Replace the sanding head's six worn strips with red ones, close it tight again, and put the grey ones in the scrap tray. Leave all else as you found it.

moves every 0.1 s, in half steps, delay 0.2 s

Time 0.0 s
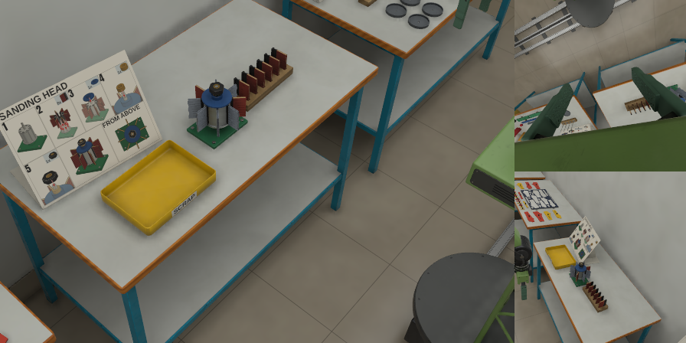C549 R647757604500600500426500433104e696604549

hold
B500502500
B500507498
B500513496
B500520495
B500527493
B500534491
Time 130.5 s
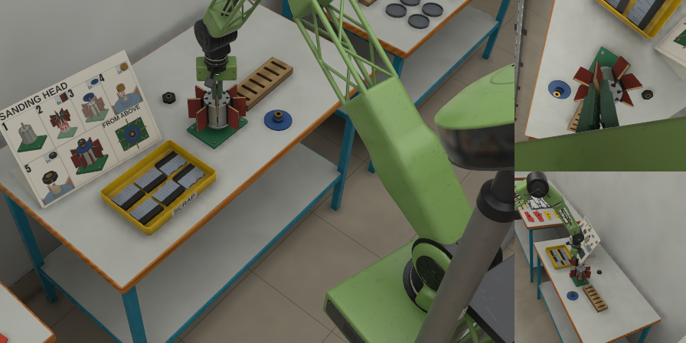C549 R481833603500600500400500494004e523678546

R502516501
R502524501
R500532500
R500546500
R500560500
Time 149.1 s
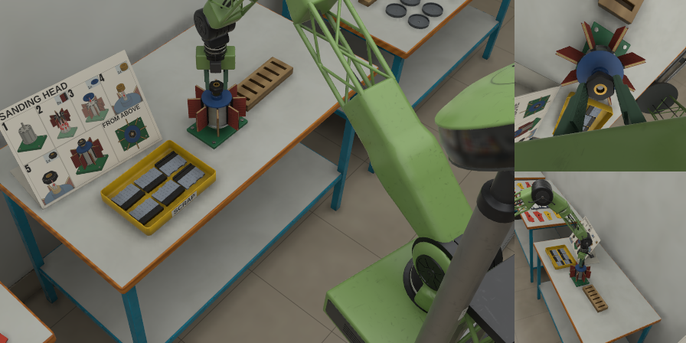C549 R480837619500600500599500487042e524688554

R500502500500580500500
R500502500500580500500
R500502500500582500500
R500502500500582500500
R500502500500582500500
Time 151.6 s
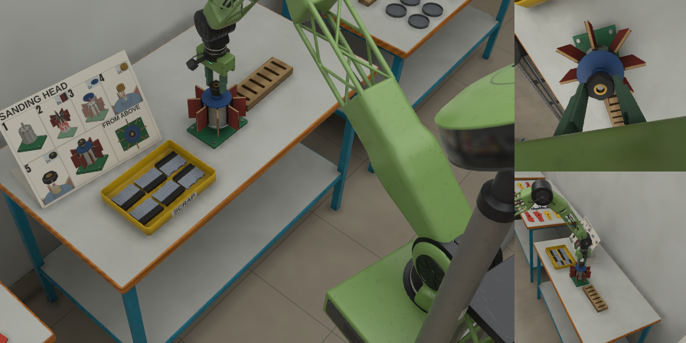C549 R480837619500600500435500576042e524688554

R500502500500582500500
R500502500500582500500
R500502500500580500500
R500502500500580500500
R502502501500582500500
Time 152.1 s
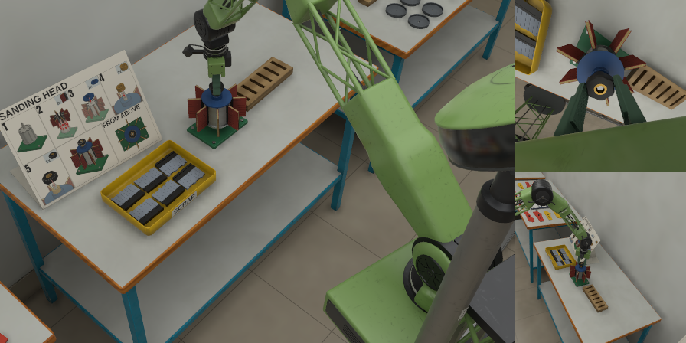C549 R479837619500600500506500600042e523689554

R502502501500582500500
R500502500500570500500
R500502500500540500500
hold
hold
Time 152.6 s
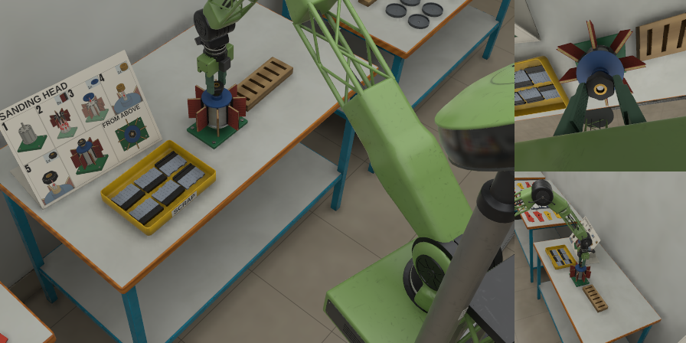C549 R480837619500600500569500573042e523689554

R500502500500498500510
R500502500500490500500
R500502500500462500500
R500498500500434500500
R501498498500424500500
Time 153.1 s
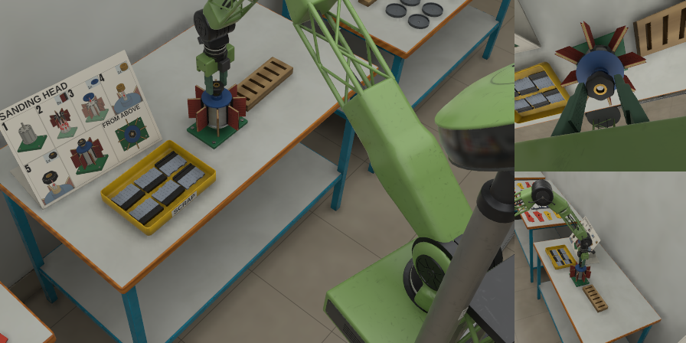C549 R480838619500600500566500575052e523689554

R500500500500422500500
R500500500500420500500
R500500500500420500500
R500500500500422500500
R500500500500422500500
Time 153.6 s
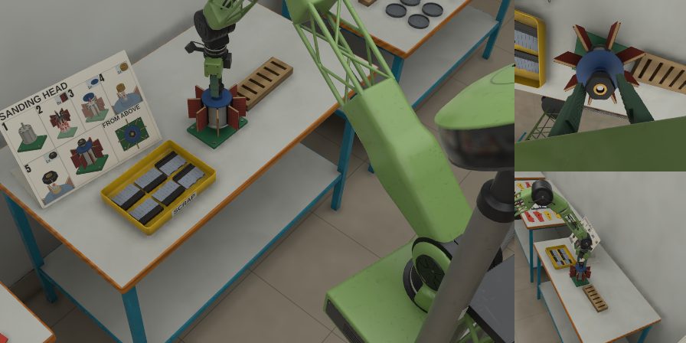C549 R480837619500600500498500600052e524689554

R500500500500420500500
R500500500500420500500
R500500500498422499500
R500500500498422499500
R500500500500420500500
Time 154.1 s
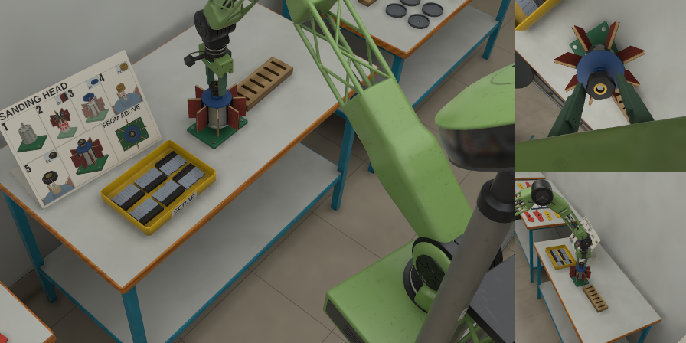C549 R480837619500600500430500572052e523689554

R500500500500420500500
R500500500500422500500
R500500500500422500500
R500500500500420500500
R500500500500420500500
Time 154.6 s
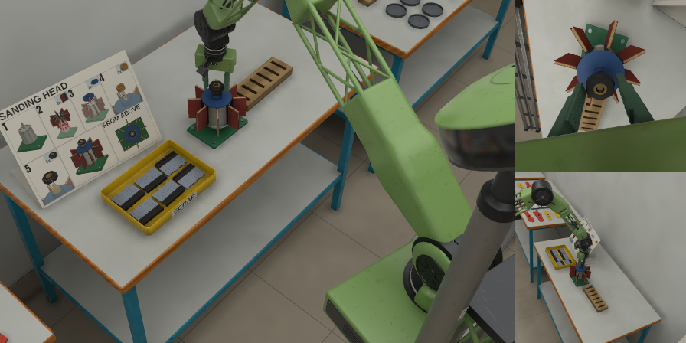C549 R480837619500600500400500505052e524689554

R500500500500422500500
R500498500500422500500
R500500500500420500500
R500500500500420500500
R500500500500422500500
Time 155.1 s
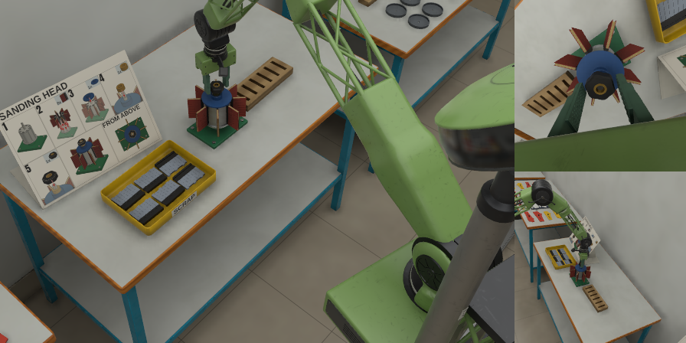C549 R480837619500600500424500435052e524688554

R500500500500422500500
R500500500500422500500
R500500500500420500500
R500500500500420500500
R500500500500422500500
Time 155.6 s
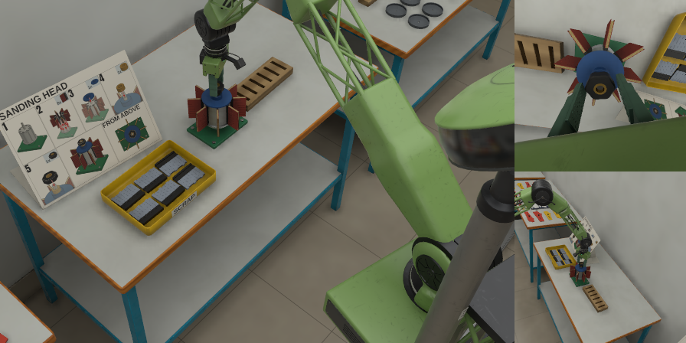C549 R480837619500600500490500401052e524688554

R500500500500422500500
R500500500500420500500
R500500500500420500500
R500500500500422500500
R500500500500422500500
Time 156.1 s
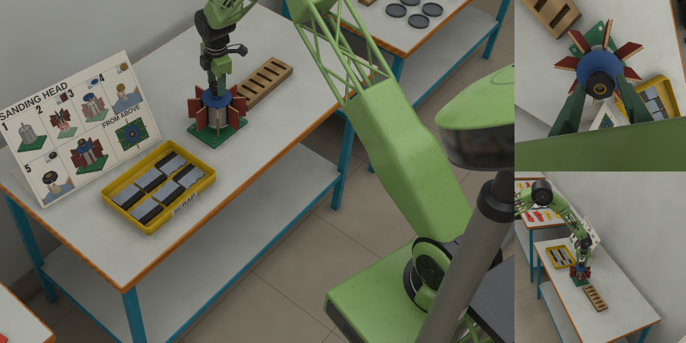C549 R480837619500600500561500421052e524689554

R500500500500432500486
R500500500500462500500
R500500500500500500500
R500500500500542500500
R500500500500570500491
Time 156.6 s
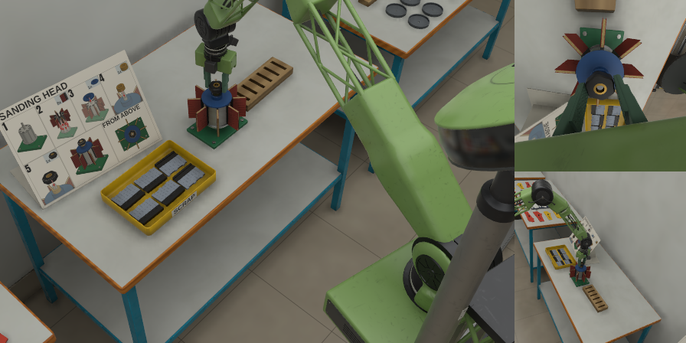C549 R480837619500600500593500463043e524689554

R500500500500578500500
R500500500500580500500
R500500500500580500500
R500500500500580500500
R500500500500578500500
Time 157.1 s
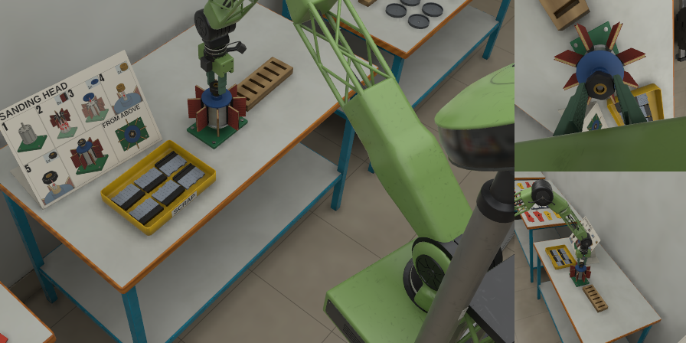C549 R480837619500600500550500414043e524689554

R500500500500578500500
R500500500500580500500
R500500500500580500500
R500500500500580500500
R500500500500578500500
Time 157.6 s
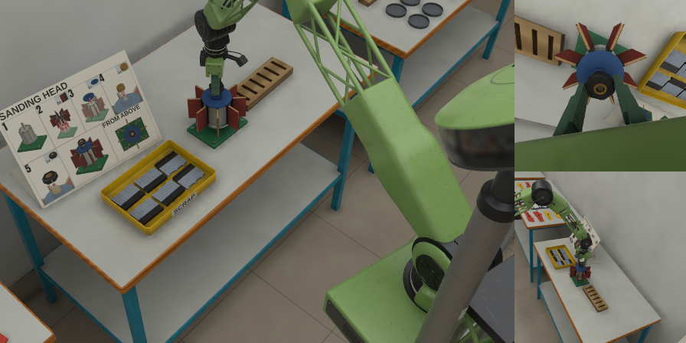C549 R480837619500600500477500403043e524689554

R500500500500578500500
R500500500500580500500
R500500500500580500500
R500500500500580500500
R500500500500580500500
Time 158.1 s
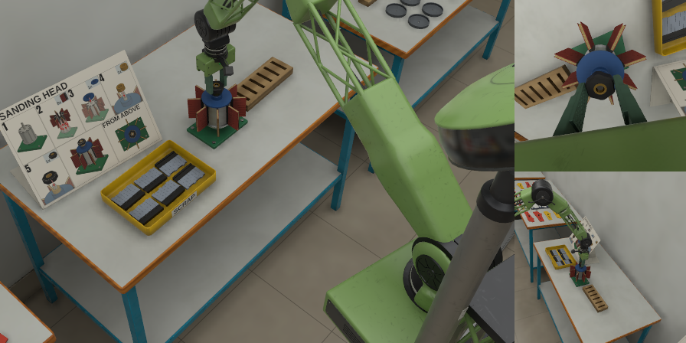C549 R480837619500600500417500445043e524689554

R500500500500578500500
R500500500500578500500
R500500500500580500500
R500500500500580500500
R500500500500578500500
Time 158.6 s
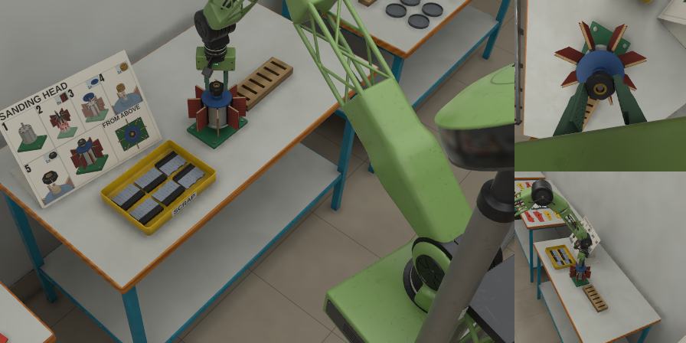C549 R480837619500600500401500517043e524689554

R500500500500578500500
R500500500500580500500
R500500500500580500500
R500500500500580500500
R500500500500580500500
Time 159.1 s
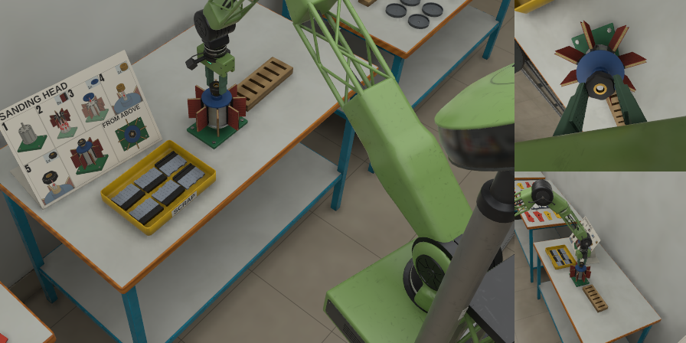C549 R480838619500600500440500580043e523689554

R500500500500578500500
R500500500500578500500
R500500500500580500500
R500500500500580500500
R500500500500580500500
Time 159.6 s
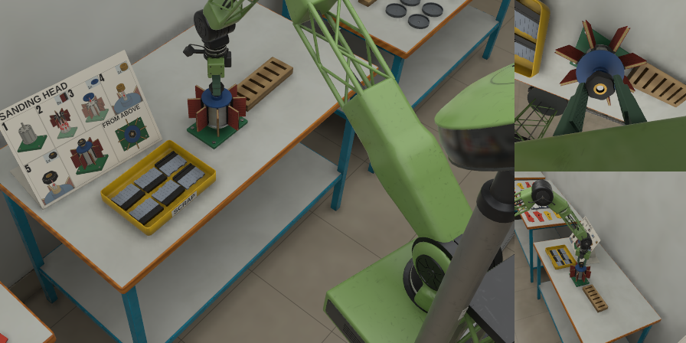C549 R480838619500600500511500599043e523689554

R500500500500580500500
R500500500500564500500
R500498500500532500500
hold
hold
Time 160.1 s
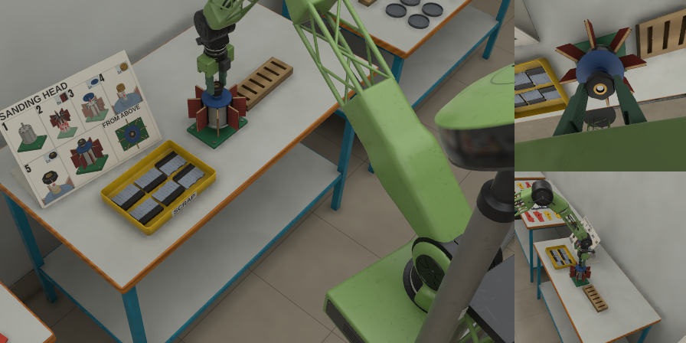C549 R480838619500600500570500572043e523689555

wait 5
R500496500500498500510
R500496500500490500509
R500496500500464500500
R500496500500436500500
R500496500500422500500
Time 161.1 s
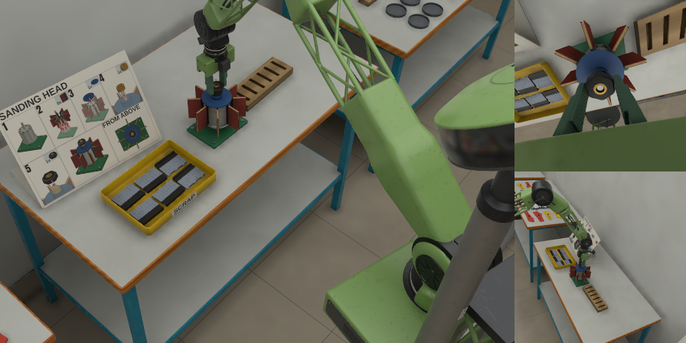C549 R480838619500600500565500576043e523689554

R500498500500420500500
R500502500500420500500
R500502500500422500500
R500500500500422500500
R500500500500420500500
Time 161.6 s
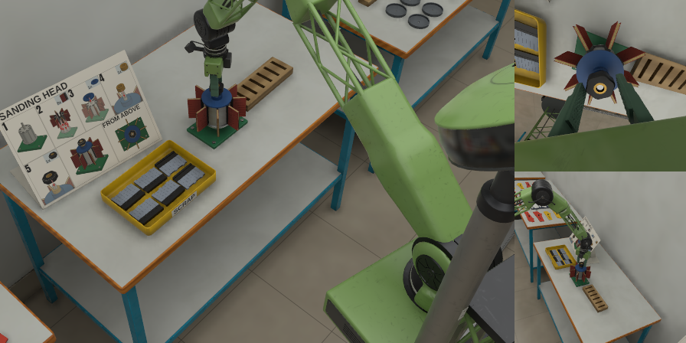C549 R480837619500600500498500600052e523689554

R500500500500420500500
R500500500500422500500
R500500500500422500500
R500500500500420500500
R501500498500420500500
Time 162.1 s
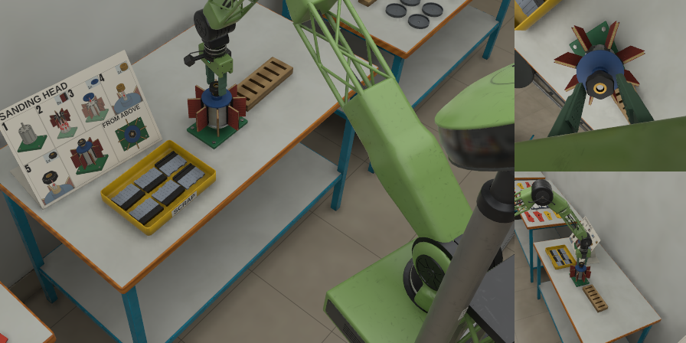C549 R480837619500600501430500572052e524688554

R501500498498422499500
R500500500498422499500
R499502502500420500500
R500500500500420500500
R500500500500422500500
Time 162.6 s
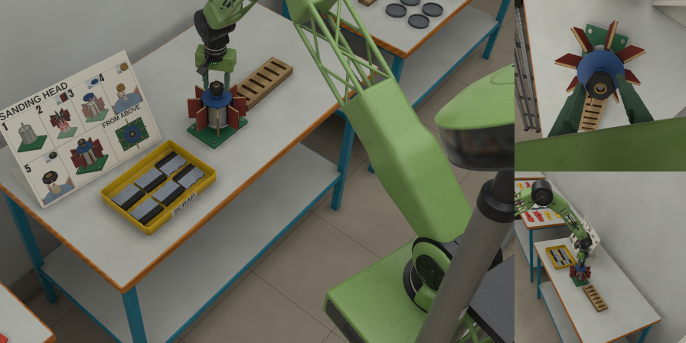C549 R480837619500600500400500504052e524689554

R500500500500422500500
R500500500500420500500
R500500500500420500500
R500500500500422500500
R500500500500422500500
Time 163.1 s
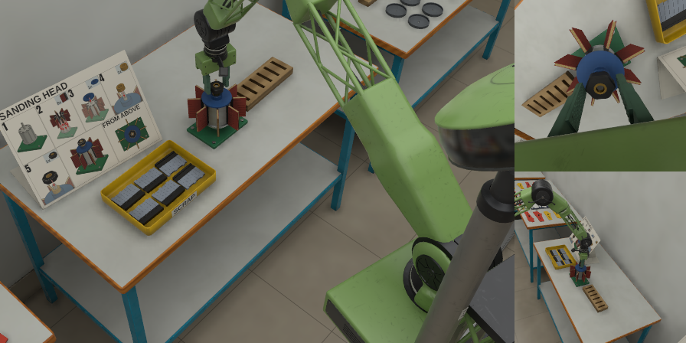C549 R480837619500600500425500434052e524689554

R500500500500420500500
R500500500500420500500
R500500500500422500500
R500500500500422500500
R500500500500420500500
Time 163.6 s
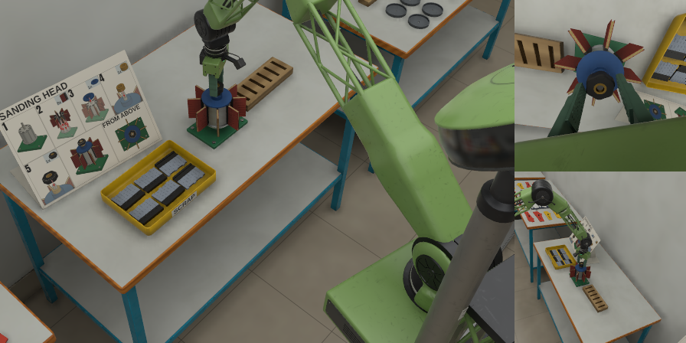C549 R480837619500600500490500400052e524689554

R500500500500420500500
R500500500500420500500
R500500500500422500500
R500500500500422500500
R500500500500420500500
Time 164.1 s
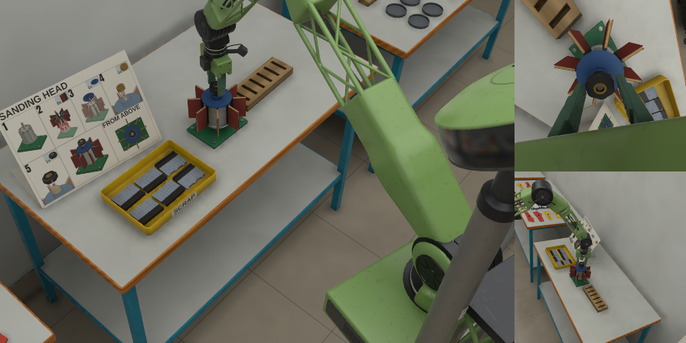C549 R480837619500600500561500421052e524689554

R500500500500432500486
R500500500500464500500
R500500500500502500500
R500500500500540500500
R500500500500568500500
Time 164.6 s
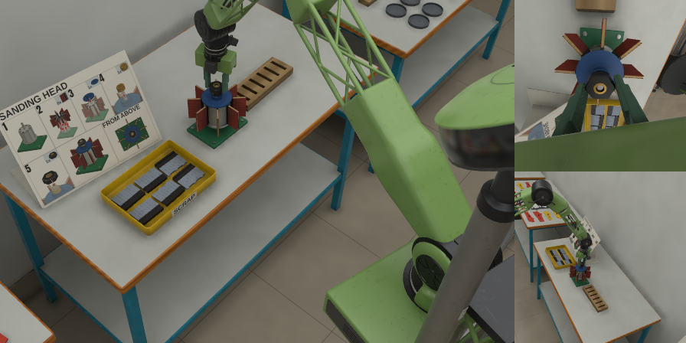C549 R480837619500600500593500463042e524689554

R500500500500580500493
R500500500500580500504
R500500500500578500500
R500500500500580500500
R500500500500580500500
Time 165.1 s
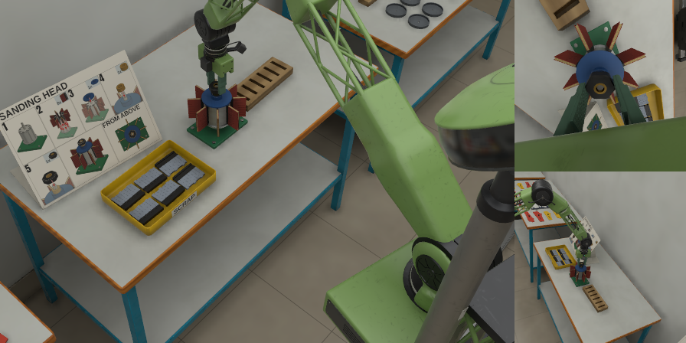C549 R480837619500600500551500414042e524689554

R500500500500580500500
R500500500500580500500
R500500500500578500500
R500500500500578500500
R500500500500580500500
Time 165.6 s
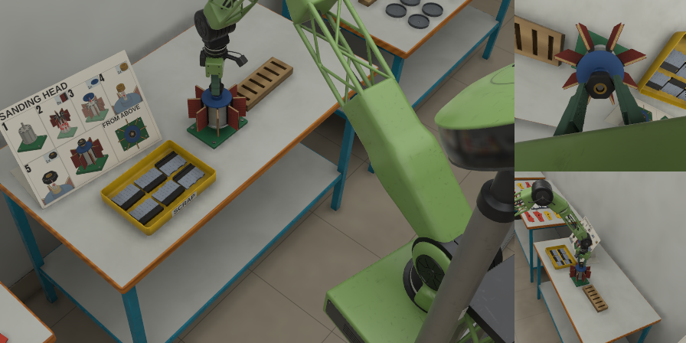C549 R480837619500600500478500403042e524689554

R500500500500580500500
R500500500500580500500
R500500500500580500500
R500500500500578500500
R500500500500578500500
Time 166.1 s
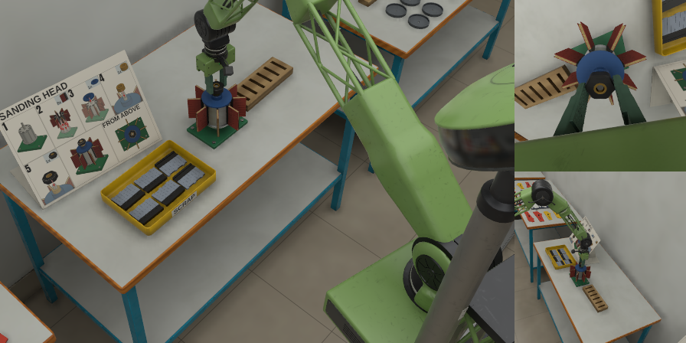C549 R480838619500600500417500444042e524689554

R500500500500580500500
R500500500500580500500
R500500500500580500500
R500500500500580500500
R500500500500578500500
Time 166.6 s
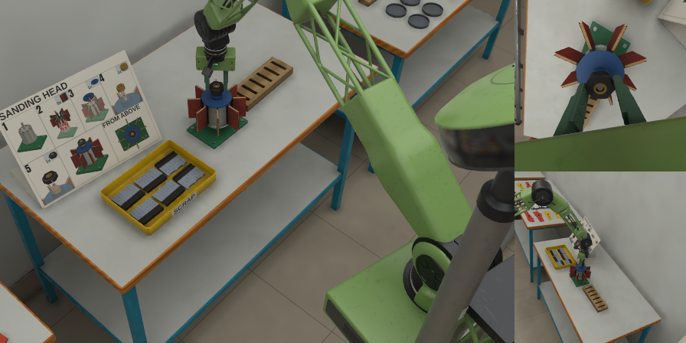C549 R480838619500600500401500517042e524689554

R500500500500578500500
R500500500500580500500
R500500500500580500500
R500500500500580500500
R500500500500580500500
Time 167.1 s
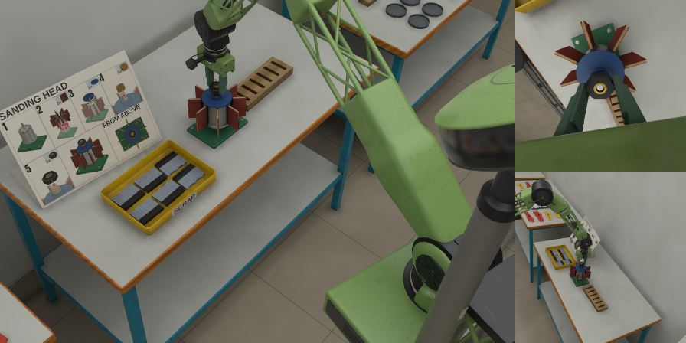C549 R480838619500600500440500580042e524689554

R500500500500578500500
R500500500500578500500
R500500500500580500500
R500500500500580500500
R500500500500580500500
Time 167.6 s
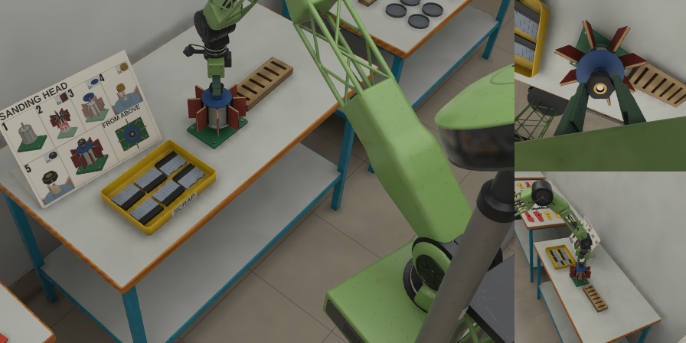C549 R480838619500600500511500599042e523689554

R500500500500580500500
R500500500500564500500
R500500500500532500500
hold
hold
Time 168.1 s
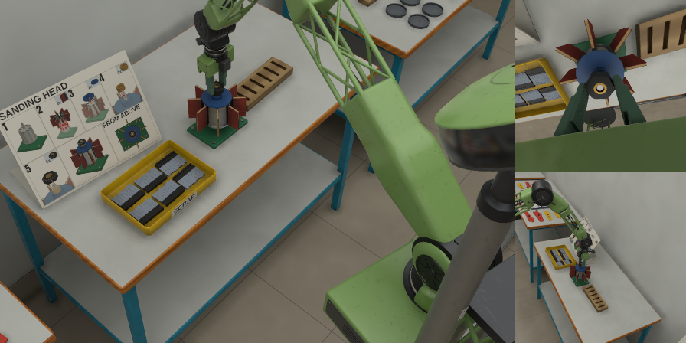C549 R480838619500600500570500572042e523689555

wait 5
R500500500500498500510
R500500500500490500500
R500500500500464500500
R500500500500436500500
R500500500500422500500
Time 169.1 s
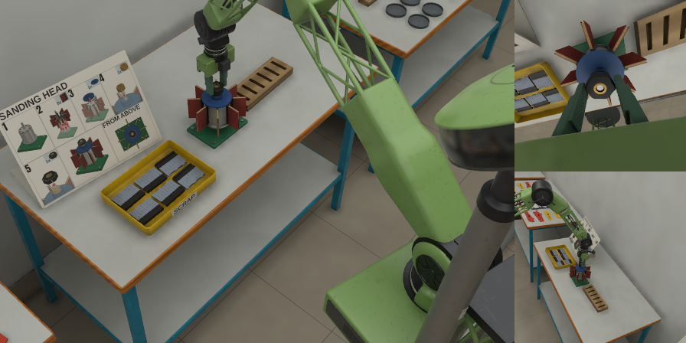C549 R480838619500600500565500576052e523689555

R500500500500420500500
R500500500500422500500
R500500500500422500500
R500500500500420500500
R500500500500420500500
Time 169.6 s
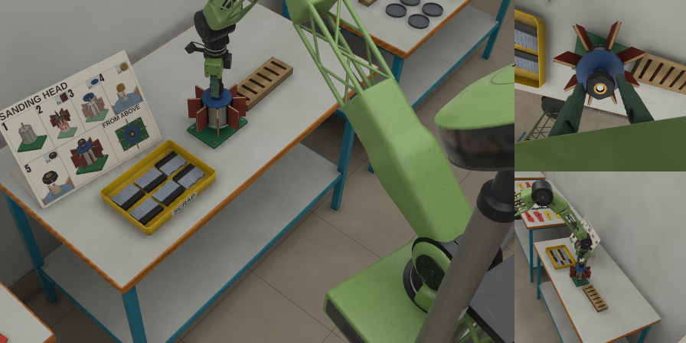C549 R480838619500600500499500600052e523689554

R500500500500420500500
R500500500500420500500
R500500500500422500500
R500500500500422500500
R500500500500420500500
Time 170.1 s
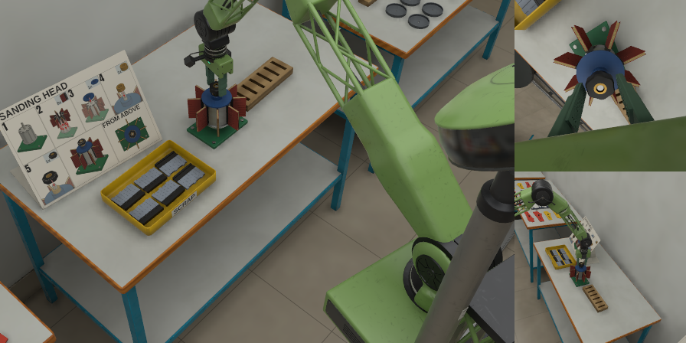C549 R480838619500600500430500571052e523689554

R500500500500420500500
R500500500500422500500
R500500500500422500500
R500500500500420500500
R500500500500420500500
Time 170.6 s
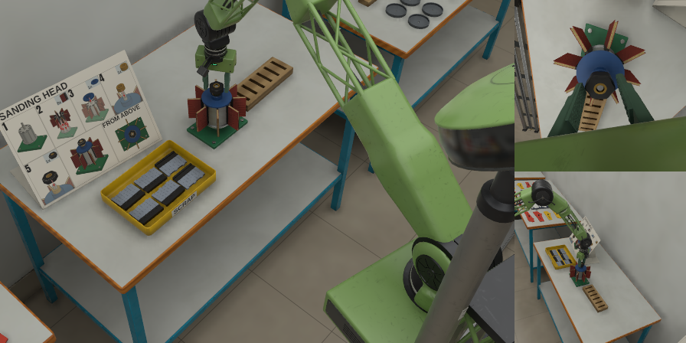C549 R480838619500600500400500504052e524689554

R500502500500420500500
R500502500500420500500
R500500500500422500500
R500498500501422498500
R500500500501420498500
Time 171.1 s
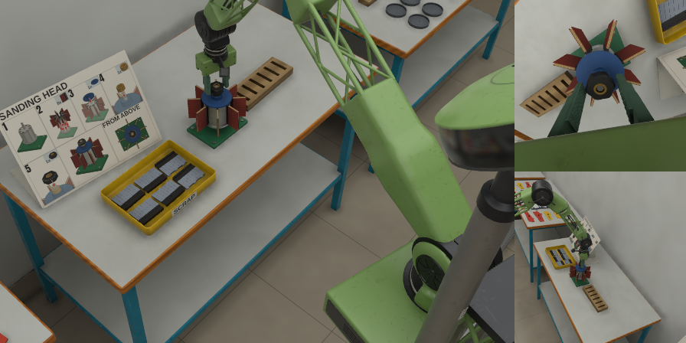C549 R480838619499600500425500434052e524689555

R500500500500420500500
R500500500500422500500
R500500500500422500500
R500500500500420500500
R500500500500420500500
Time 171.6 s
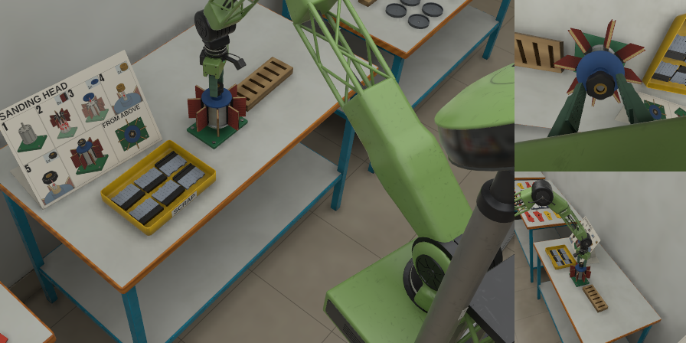C549 R480838619500600500491500400052e524689555

R500500500500420500500
R500500500500422500500
R500500500500422500500
R500500500500420500500
R500500500500420500500
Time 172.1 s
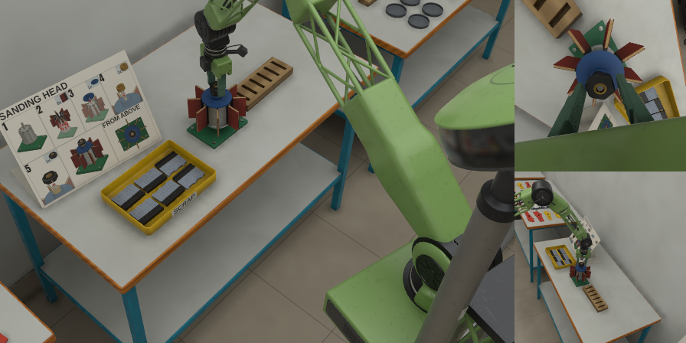C549 R480838619500600500562500421052e524689555

R500500500500432500486
R500500500500464500500
R500500500500502500500
R500500500500542500500
R500500500500568500492
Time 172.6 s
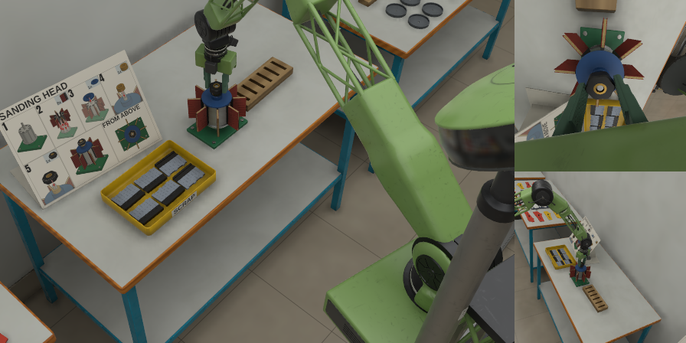C549 R480838619500600500593500464043e524689555

R500500500500578500500
R500500500500580500500
R500500500500580500500
R500500500500580500500
R500500500500580500500
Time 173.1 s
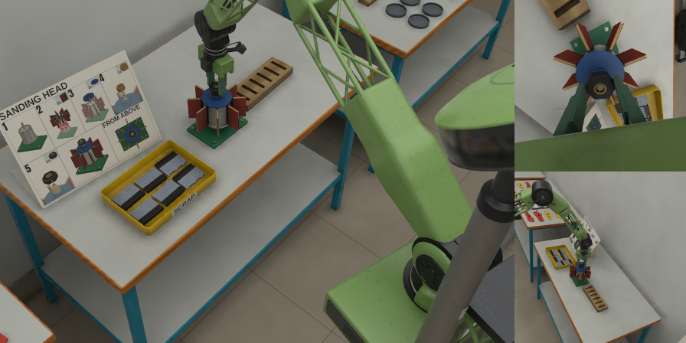C549 R480838619500600500552500414042e524689555

R500500500500580500500
R500500500500578500500
R500500500500578500500
R500500500500580500500
R500500500500580500500
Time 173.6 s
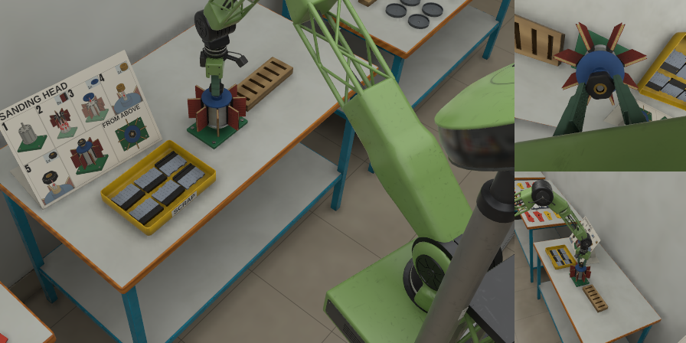C549 R480838619500600500479500402042e524689555

R500500500500580500500
R500500500500580500500
R500500500500580500500
R500500500500578500500
R500500500500578500500
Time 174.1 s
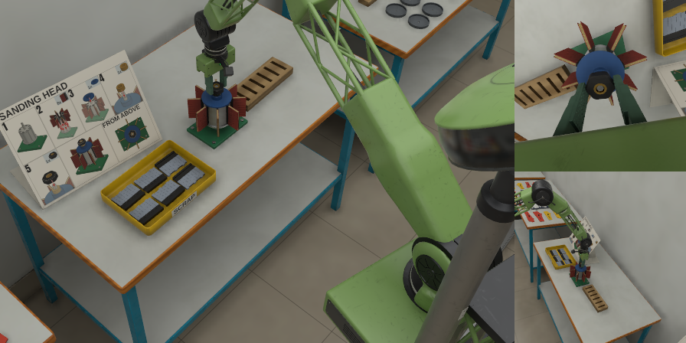C549 R480838619500600500417500444042e523689555

R500500500500580500500
R500500500500580500500
R500500500500580500500
R500500500500580500500
R500500500500580500500
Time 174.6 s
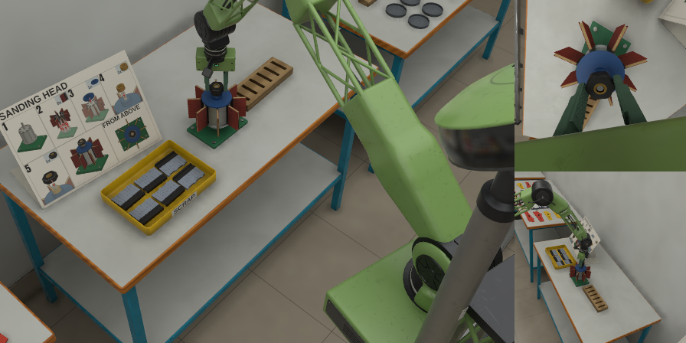C549 R480838619500600500401500516042e523689555

R500500500500580500500
R500500500500578500500
R500500500500578500500
R500500500500580500500
R500500500500580500500
